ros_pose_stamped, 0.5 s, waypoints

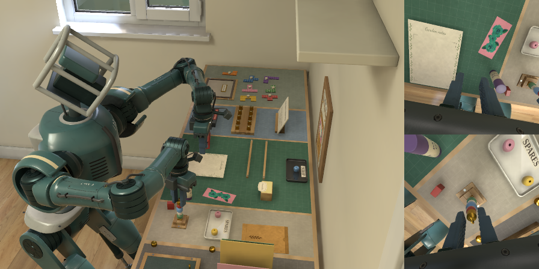R 345 39 96, 0 -1 -100, 97 -22 0, 22. L 348 256 167, 0 0 -100, 19 -98 0, 27. Base. Camera 853 -1018 1104, -31 78 -54, 93 36 -2
right_pose: {position: {x: 0.3453, y: 0.0387, z: 0.0962}, orientation: {x: 0.782, y: 0.623, z: -0.005, w: 0.003}}
right_gripper: {position: 0.0215}
left_pose: {position: {x: 0.3475, y: 0.2556, z: 0.1665}, orientation: {x: 0.995, y: 0.097, z: -0.001, w: 0.000}}
left_gripper: {position: 0.0271}
base: {forward: 0.0000, left: 0.0000, turn_left: 0.000}

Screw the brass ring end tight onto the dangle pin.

right_pose: {position: {x: 0.3452, y: 0.0387, z: 0.0961}, orientation: {x: 0.782, y: 0.623, z: -0.005, w: 0.003}}
right_gripper: {position: 0.0075}
left_pose: {position: {x: 0.3475, y: 0.2557, z: 0.1665}, orientation: {x: 0.995, y: 0.097, z: -0.001, w: 0.001}}
base: {forward: -0.0001, left: 0.0000, turn_left: 0.000}
